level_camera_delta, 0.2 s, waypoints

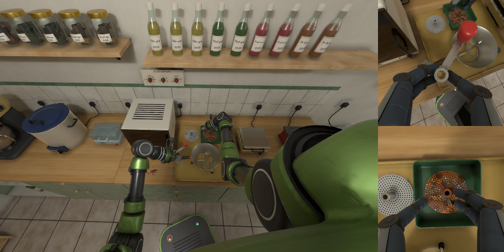R 157 858 637, 3 95 32, 100 -4 2, 46, tips 0 -32 145, 12 31 147, -12 31 147. L -77 693 355, 24 85 47, 89 0 -45, 11, tips 0 15 145, 12 -12 145, -12 -13 146. Base. Camera 1824, 0 78 62, 100 0 0

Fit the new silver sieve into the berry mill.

R443490496506487504501t500500500i500500500m500501500 L500499500500500500489t500483493i500518491m500513495 B500500500
